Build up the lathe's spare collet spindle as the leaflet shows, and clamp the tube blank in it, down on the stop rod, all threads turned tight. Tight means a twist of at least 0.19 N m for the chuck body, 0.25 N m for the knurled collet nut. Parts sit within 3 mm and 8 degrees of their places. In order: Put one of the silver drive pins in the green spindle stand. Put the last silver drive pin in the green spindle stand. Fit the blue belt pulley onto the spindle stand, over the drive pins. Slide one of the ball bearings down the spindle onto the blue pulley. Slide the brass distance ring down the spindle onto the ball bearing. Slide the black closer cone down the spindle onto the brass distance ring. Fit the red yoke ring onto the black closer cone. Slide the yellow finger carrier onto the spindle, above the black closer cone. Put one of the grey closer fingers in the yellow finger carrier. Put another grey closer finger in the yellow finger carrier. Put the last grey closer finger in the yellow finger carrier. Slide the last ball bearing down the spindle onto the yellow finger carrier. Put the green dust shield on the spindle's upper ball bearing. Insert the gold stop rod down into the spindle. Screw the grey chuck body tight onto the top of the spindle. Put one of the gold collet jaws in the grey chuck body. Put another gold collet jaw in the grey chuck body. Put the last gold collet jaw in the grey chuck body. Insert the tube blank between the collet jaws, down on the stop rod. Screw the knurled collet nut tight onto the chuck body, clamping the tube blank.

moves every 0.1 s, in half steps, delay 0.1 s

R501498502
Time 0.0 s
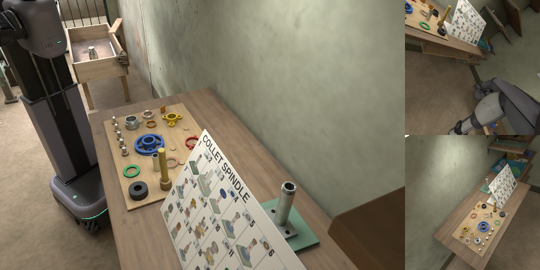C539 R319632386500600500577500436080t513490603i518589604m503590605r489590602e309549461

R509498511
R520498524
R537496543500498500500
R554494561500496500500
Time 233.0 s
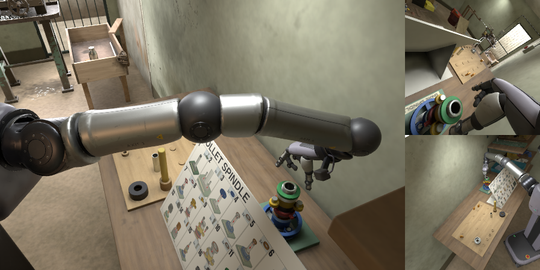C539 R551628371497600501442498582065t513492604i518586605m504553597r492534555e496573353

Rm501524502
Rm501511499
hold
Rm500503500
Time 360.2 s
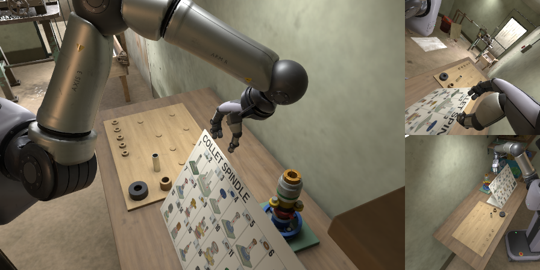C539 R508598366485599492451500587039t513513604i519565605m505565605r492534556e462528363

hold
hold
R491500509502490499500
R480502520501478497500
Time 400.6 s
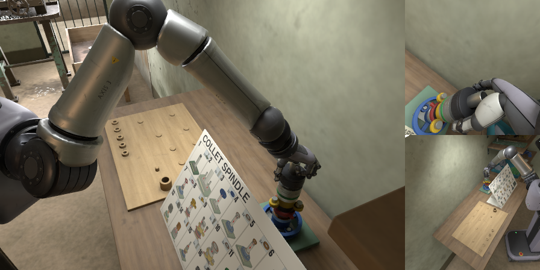C539 R551628369499600500597501526064t513501605i520578606m505578605r492533555e474535361

R499498503501364497500
R497500499500364500500
R497500497500364500500e562562463
R496500495498364501500
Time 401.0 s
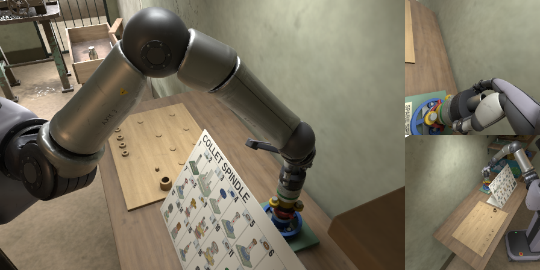C539 R551628371501600500553499585064t513501605i520578606m505578605r492533555e483538343

R497500497500364500500
R497498497500364500500
R497498497500364500500e561604523
R497498497498364501500
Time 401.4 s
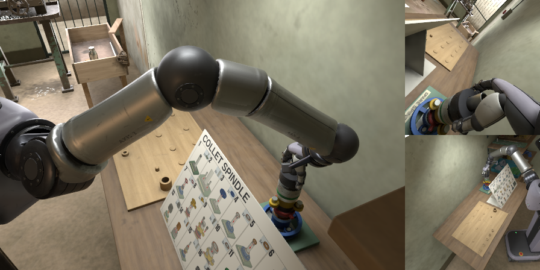C539 R551628371501600500478500598064t513501605i520578606m505578605r492533555e493550341

R497498497498366501500
R495498498499392503500
R495498498501434502500
R495498498501470502500
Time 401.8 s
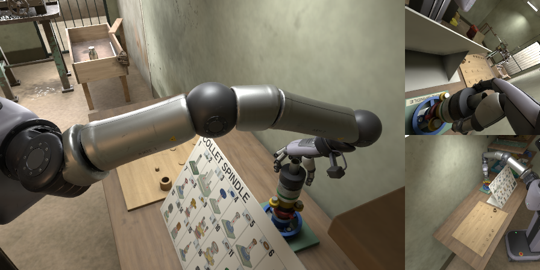C539 R551628370501600500418501558064t513501605i520578606m505578605r492533555e501568348

hold
hold
hold
R496498502500502500500t500504500i500496500m500495500
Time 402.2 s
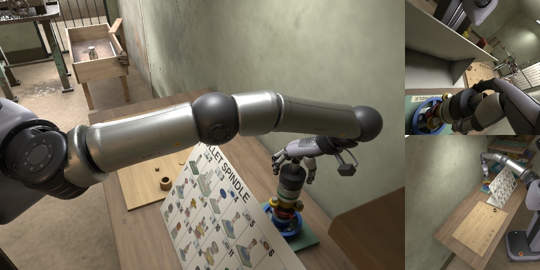C539 R551628370500600500411500546064t513501605i520578606m505578605r492533555e502572350

R496498502500506500500
R496496502500514500500m500495500
R497498499500528500500t500504500i500496500m500495500
R497498499499562498500i500496500m500495500
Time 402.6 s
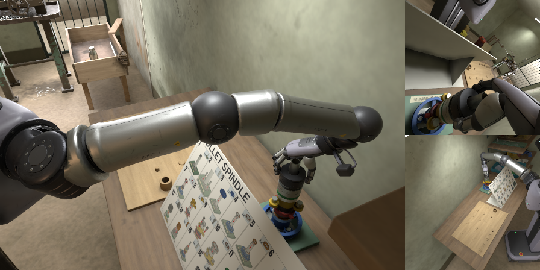C539 R551628370500600500413500550057t513504605i520574606m505574605r492533555e502571349

R497498499499596498500t500501500i500496500m500498500e472412458
R497498499500622500500t500502500i499499500
R497498499502636499500t501508500i499497500m500496499r500501498
R497496499502640499500t501515500i499495500m500494499r500500497e441398471
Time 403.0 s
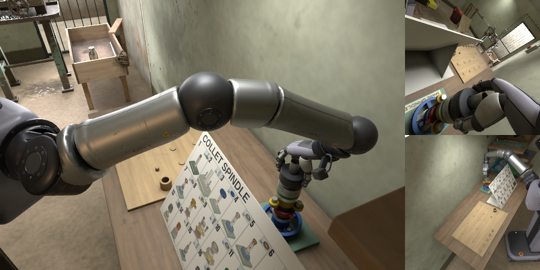C539 R551628370500600500449500586055t512504605i520572606m505572605r492533555e498560344

R496496500500640500500t502516499i499494500m500494499
R496496500500640500500t502516499i499493500m500493499r500500498
R496496500500640500500t503516499r500500498e435426520
R496496500500640500500r500500498
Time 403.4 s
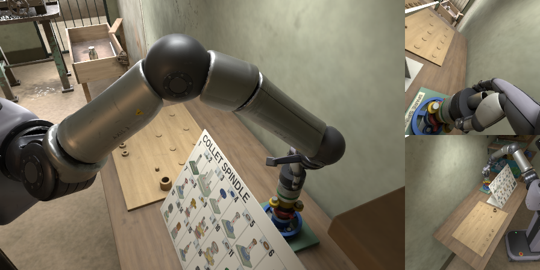C539 R551628370500600500525500597053t511506605i520571606m505571605r492534552e488544340

R496496500500640500500t504516499r500500498
R495496502500640500500r500500498
R495496502499638498500
R496498502497628499500t503515499r500501498
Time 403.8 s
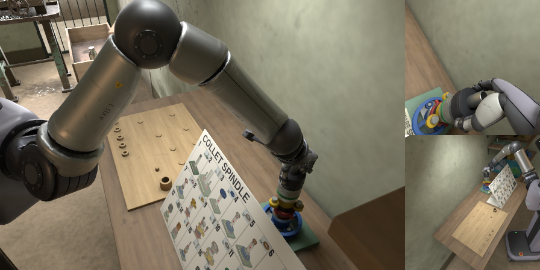C539 R551628370499600500587500550052t512506605i520572606m505571605r492534550e479535347

R497496503497614499500e422580747
R496496506499604498500
R497496508501602497500
R497498508501604497500t500514499r500501499
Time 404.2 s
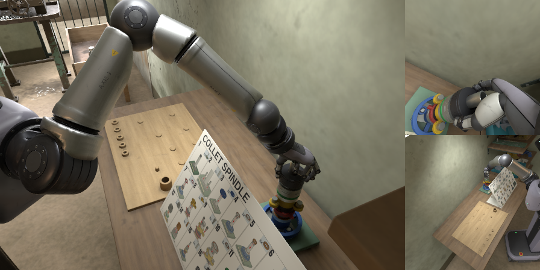C539 R551628369499600499599501487053t514506605i520572606m506571605r492535548e467543381

R499498507499614498500
R498498505498624501500e495660563
R498498505498634501500
R497498503497640499500
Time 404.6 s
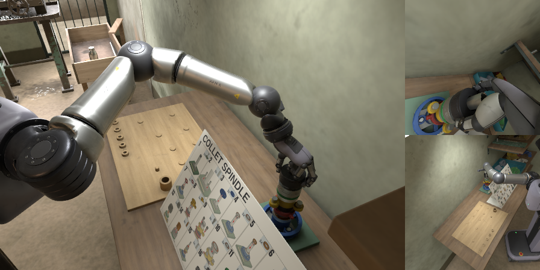C539 R551628370499600501572501431053t511506605i519572606m505571605r492536547e461569401

R499498503497642499500
R498498501497642499500t505514499m500492499e598542445
R498498501498642501500
R498498501499642503500
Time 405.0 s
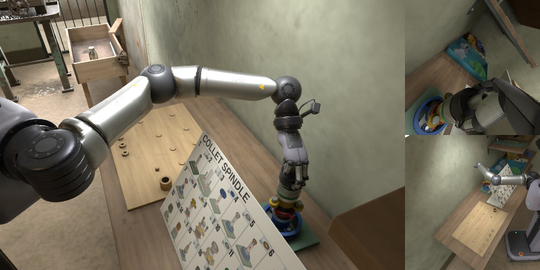C539 R551629370500600501503501400052t511507604i520573606m505572605r492536547e471582399

R497496499499614503500
R499496498499572503500
hold
hold
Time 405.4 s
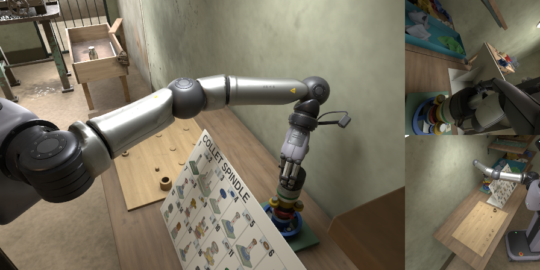C539 R551629370500600499447499415052t512507605i520573606m505572605r492536547e487584386

hold
hold
R499496498503496501500t502509500i500494500m500494499
R499496498503490501500t501503500i500498500m500498500
R499496498503474501500t500499500i500501500m500501500
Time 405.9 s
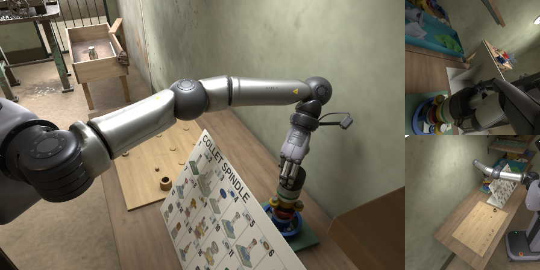C539 R551629370500600499445499417053t513507605i520573606m505572605r492536547e488584384

R499496498502454499500t500498500i500502500m500503500e461502541
R499498498500422500500t500497500i500503500m500504500
R497498499500394500500t500496500i500504500m500504500
R496498500500374500500m500503500e396488577
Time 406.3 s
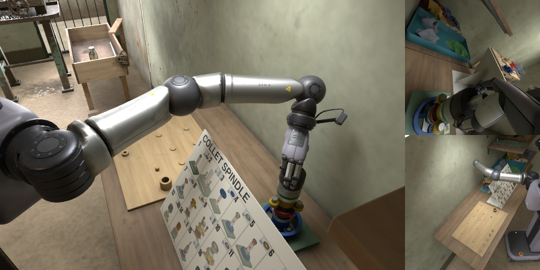C539 R551628370500600500464500407057t513505605i520575606m505575605r492536547e483584390

R495496498498366501500t500496500i500501500r500499502
R494496496497362499500r500499504
R496496495497362499500r500499504e425440529
R496496495497366499500r500499505
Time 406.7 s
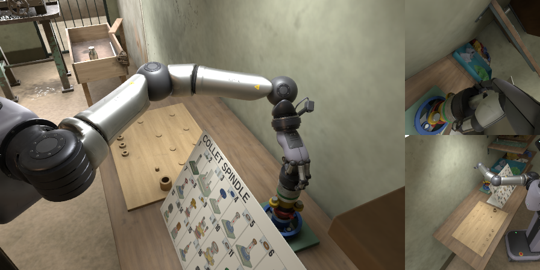C539 R551629371499600501534501406064t513501605i520578606m505578605r492535549e467580401

R496496495497372497500r500499504
R496496495497380497500r500499504
R496498495497388497500
R498498495497394499500e558322332
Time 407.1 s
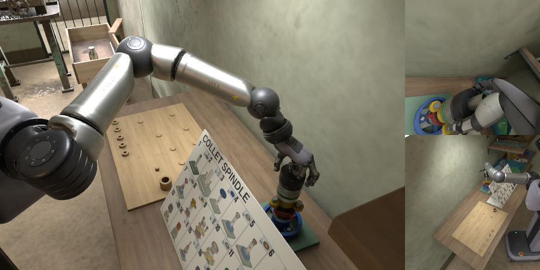C539 R551628370499600501589501454065t513500605i520578606m505578605r492534554e461563399

R497498497499396498500
R495498504500392500500
R494496507500384500500e570440269
R497496508501374497500e560488320
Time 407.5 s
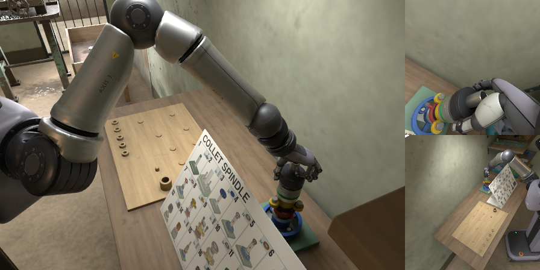C539 R551629369499600500599501510065t513500605i520578606m505578605r492533555e472536368

R498496505501368497500
R497498503501364497500
R498498501501364497500
R497500497500364500500e562562462
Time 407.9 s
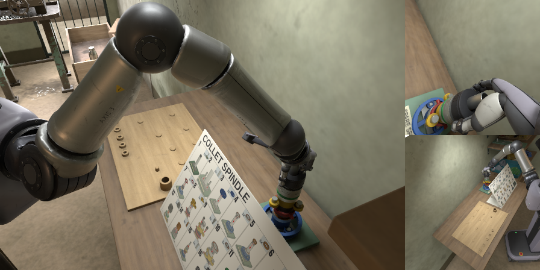C539 R551628370500600500568500573065t513500605i520578606m505578605r492533555e481536344

R498500496500364500500
R497500497498364501500
R497500497500364500500
R497498497498364501500
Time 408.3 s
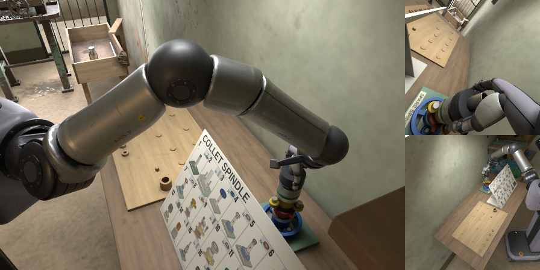C539 R551628371501600500498500600065t513500605i520578606m505578605r492533555e491547339

R496498495498364501500
R498496496498366501500
R497498497501392502500
R495498498501434502500
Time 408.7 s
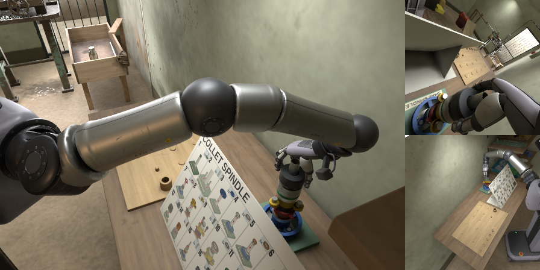C539 R551628370501600500428501570065t513500605i520578606m505578605r492533556e500564344

hold
hold
R496496500500498500500
hold
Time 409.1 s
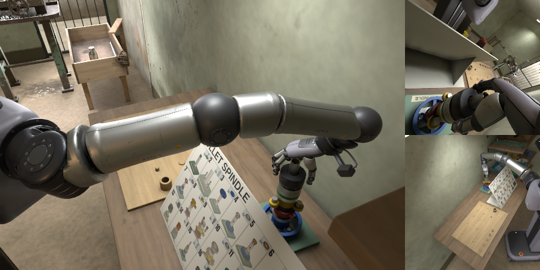C539 R551628370500600500412500547065t513500605i520578606m505578605r492533556e502571348

hold
hold
R496498500500502500500t500505500i500496500m501495500
R496498500500506500500
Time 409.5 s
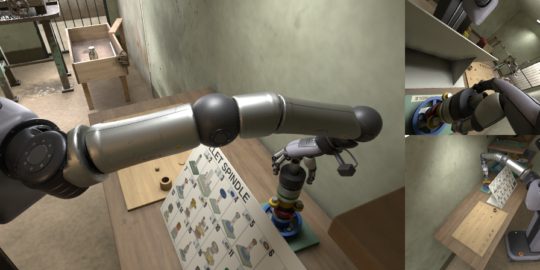C539 R551628370500600500411500546065t513500605i520578606m505578605r492533555e502572348

R497498499500514500500
R498498501500528500500t499504500i500496500m500495500
R498498501500560500500t500504500i500496500m500495500e486448469
R496498502500596500500t500499500m500498500
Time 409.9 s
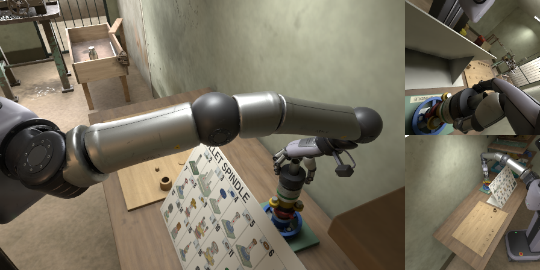C539 R551628370500600500415500552056t513504605i520574606m506573605r492533556e502570347

R496498500500622500500t501503500i500500499
R495498498500636500500t501509500i500498500m499497499r500501498e449394444
R497498497500640500500t501516499i499496500m499494499r500500497
R497498499500640500500t502516499i499494500
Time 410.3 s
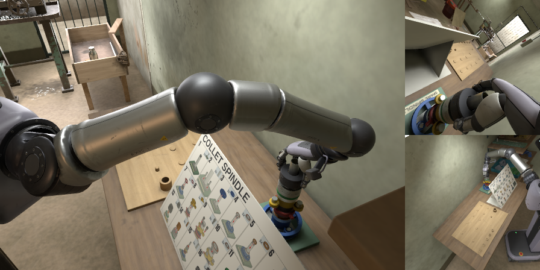C539 R551629370500600500458500591055t512504604i520572605m506572605r492534555e497556339

R496496500502640499500t503516499i499493500m500492499r500500498e434414499
R496496500500640500500t503516499r500500498
R496496500500642500500i500493500r500500498
R496498502500642500500r500500498
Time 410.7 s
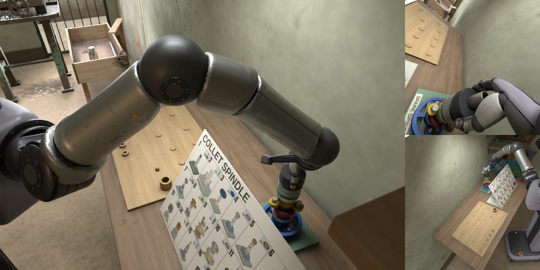C539 R551629370500600501534500594052t511506604i519571605m505571605r492534552e486541337

R496496502499640498500r500500498
R496498500497638499500
R496498500497628499500t504516499r500500498
R496498502497620499500
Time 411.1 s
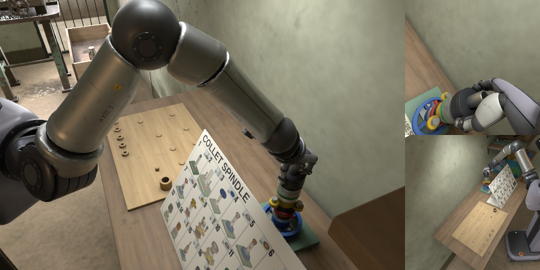C539 R551629369499600500591500541052t512507604i520572606m505571605r492534550e477534349

R496498506499610498500t500515499r500501498
R497498508499608498500
R498498510501608497500
R497498508499616498500
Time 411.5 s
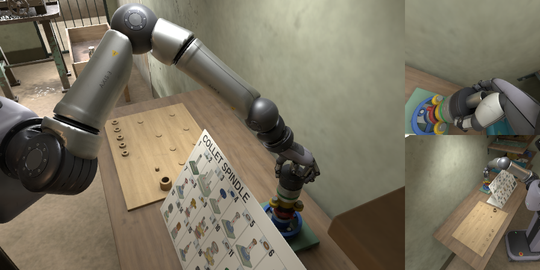C539 R551629369499600500597501478052t513506605i520572606m505570605r492534548e465550389

R498498505499626498500r499501499
R498498505498636501500e532624518
R497498503497640499500
R499498503497642499500t505515499r500501500
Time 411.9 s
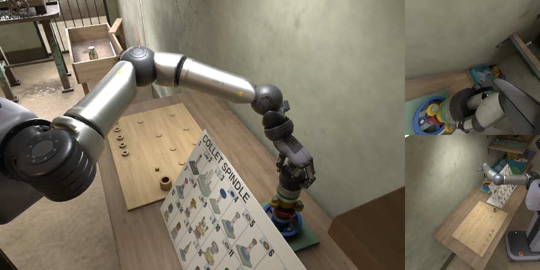C539 R551629370499600501562501422052t510507605i520571606m505571605r491535547e462575402

R498498501497642499500
R498498501498642501500
R500498500499638503500
R499496498499606503500
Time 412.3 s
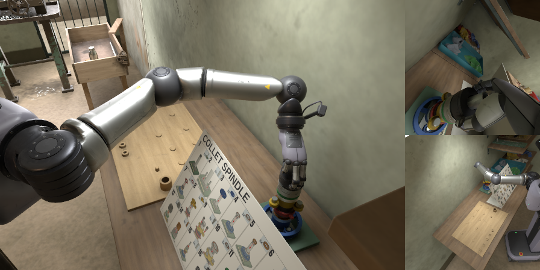C539 R551629370500600500489500401052t511508605i520573605m505572605r491536547e476583395

R499496498501564502500t504513499i498490500m500490499
hold
hold
hold
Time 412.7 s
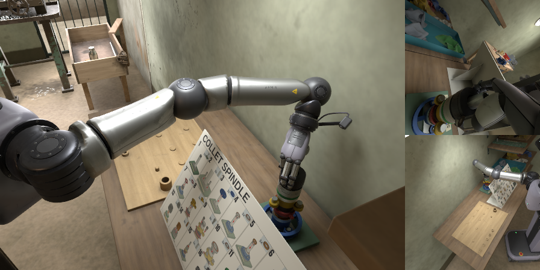C539 R551629370500600499445499416052t512508605i519573606m505572605r491536547e488583385

hold
R499498498503496501500t501508500i500495500m501495500
R499498498502490499500t500501500i500499500m500499500e493506510
R499498498502474499500t500499500i500501500m500501500
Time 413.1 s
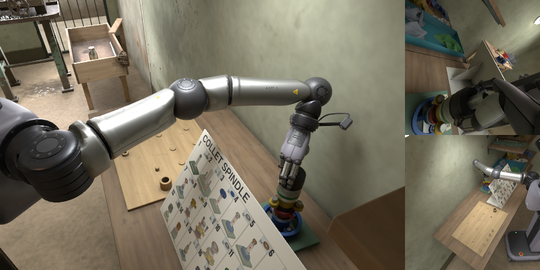C539 R550629370500600499445499416052t514507605i519573606m505572606r491536547e488583384

R501498497502452499500t500498500i500503500m500503500
R500498500501422502500t500497500i500504500m500504500
R500496500500394500500t500495500i500505500m500505500r500499501
R496496500500374500500t499495500i500503500r500499504e396486577
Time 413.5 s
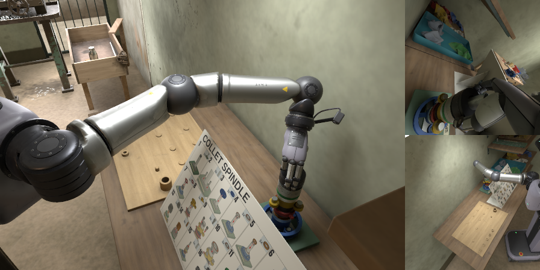C539 R551629370500600501471500404059t514504605i519576606m504575606r491536547e483584390

R495496498500366500500t499497500i501500500m501502500
R494496496497362499500r500499505
R496496495497364499500i500499500r500499504e421436529
R497496497497366497500r500499504
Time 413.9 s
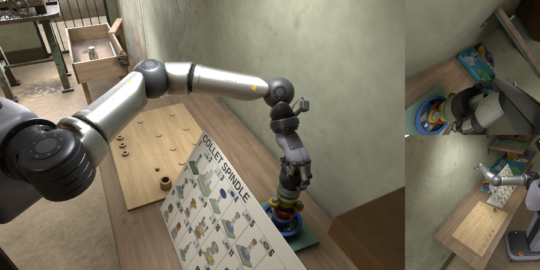C539 R551629371499600501544502410065t513500605i520578606m505578606r491535552e467580401

R497496497497372497500r500499503
R496496495497380497500e505352437
R496496495497388497500
R496498495499394498500e555334344
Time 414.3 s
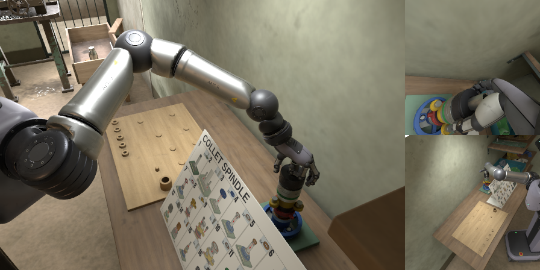C539 R551629370499600500592501461065t513500605i520578606m505578606r491534555e461562399

R497498497499396498500
R496498502499396498500
R495496504499388498500
R496496506499378498500
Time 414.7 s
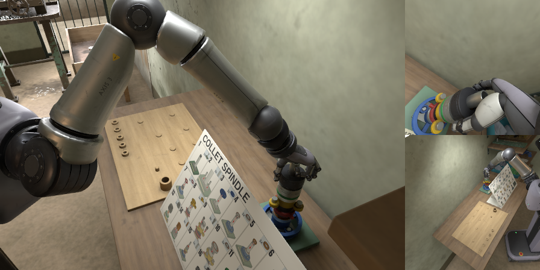C539 R551629369499600500599501517065t513500605i520578606m505578606r491534555e471537370

R496496506499368498500
R497498503499364498500
R497500499500364500500
R498500496500364500500e563562459
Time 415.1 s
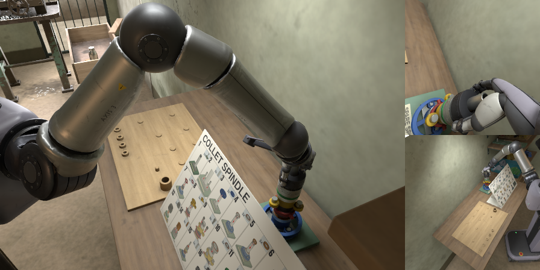C539 R551628371501600500562500578065t513500605i520578606m505578606r491534555e481536347

R496500495500364500500
R496500495500364500500
R497500497498364501500e563594505
R497500497498364501500
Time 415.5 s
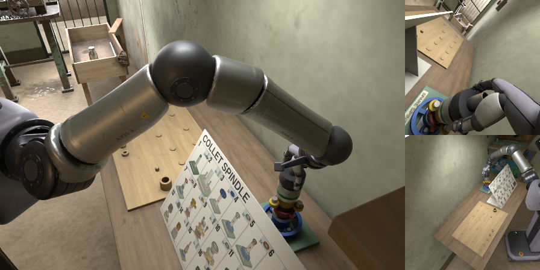C539 R551629370501600500490500599065t513500605i519578606m505578606r491534555e491547341

R497498497498366501500
R497496497501366502500
R497496497501388502500
R495498498501428502500
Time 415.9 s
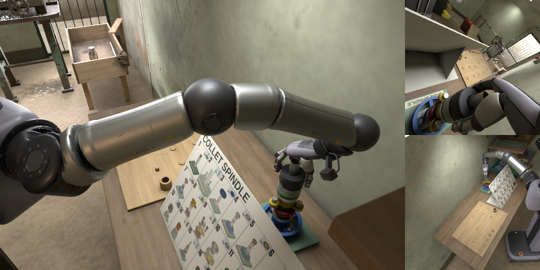C539 R551629370501600500424500565065t513500605i519578606m505578606r491534555e499563345

hold
hold
hold
hold
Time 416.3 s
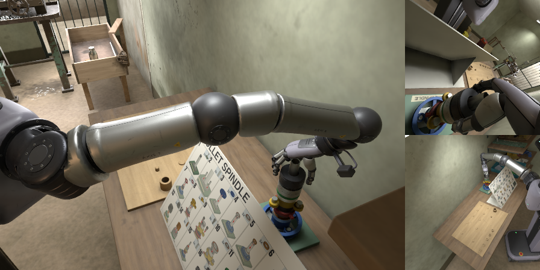C539 R551629370500600501411500546065t513500605i519578606m505578606r491534555e502572349

R498498501500502500500t500503500i500497500m500496500
R498498501500506500500t500504500
R498498501500514500500i500497500m500496500
R497498499500528500500t500504500i500497500m500495500
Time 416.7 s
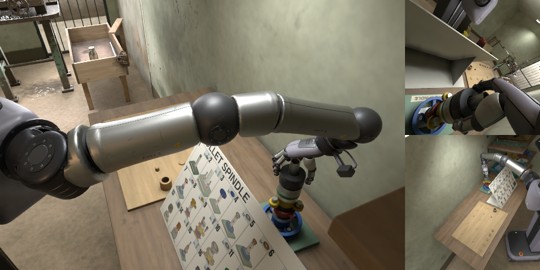C539 R551629370500600501412500548059t513503605i519575606m505575606r491534555e502572349

R497498499500562500500t500504500i500497500m500495500e485444476
R496498500500596500500t500504500i500497500m500495500
R496496500500622500500t500499500i500496500m500500499
R496496500500636500500t501503500i500499500m500498499
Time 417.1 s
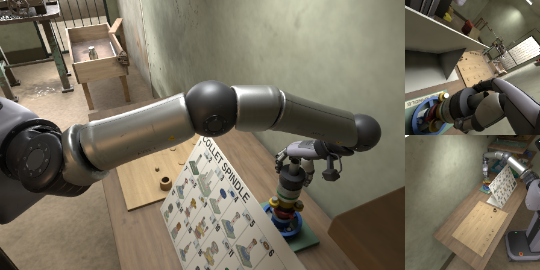C539 R551629370500600500434500575055t512505605i520573606m505572606r491534555e500565346

R495496498500640500500t501510500i500498500m500496499r500500498e441396471
R497498497500640500500t502517499i500496500m500493499
R497498499500640500500r500500497
R496498500500640500500t503516499i499494500m500492499e436426520
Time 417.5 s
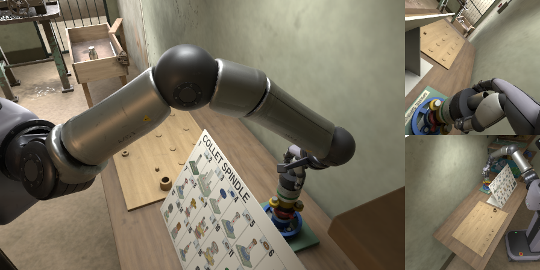C539 R551629370500600500506500600053t511506604i520572606m506571605r491534554e491548341

R496496500500640500500r500500498
R496498500500640500500t504516499r500500498
R496498502498640501500r500500498
R496498500498638501500
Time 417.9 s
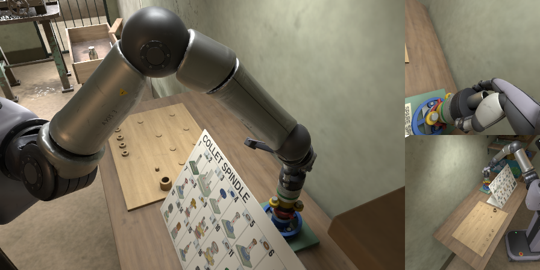C539 R551629370500600501575500566052t512506604i519572606m506571605r491534551e481537344

R496498500497628499500r500501498e428526707
R497498503497614499500
R496498506499604498500t499514499r500501498
R497498508499602498500
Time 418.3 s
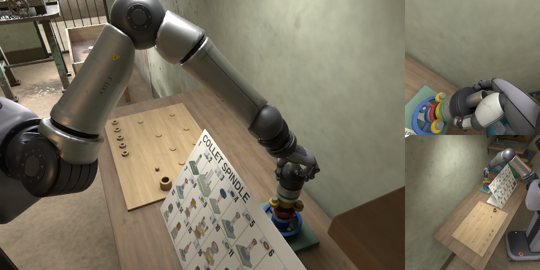C539 R551629369499600499600501501052t515507605i520572606m506571605r491535549e471538371

R497498508501602497500
R498498505499610498500t501515499r500501499
R498498505500622500500
R497498503500632500500e521630528
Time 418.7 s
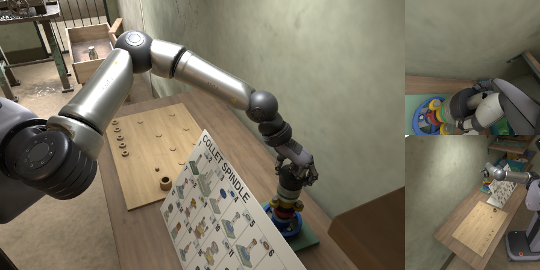C539 R551629370499600500584501446052t511506605i519572606m505571605r491535548e461563399

R497498503497640499500
R497498503497642499500
R498498501498642501500t505514499m500490498
R498498501498642501500e615528424
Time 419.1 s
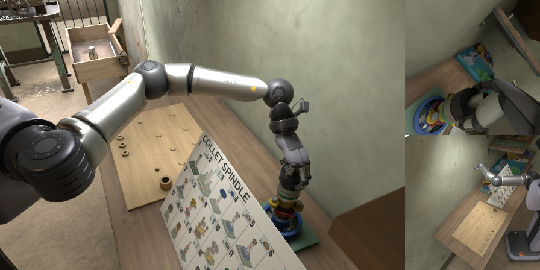C539 R551629370500600501524501403052t510508605i519573606m505572605r491536547e467581401

R500498500498642501500
R499498498499618503500
R499496498499576503500i500491499
hold
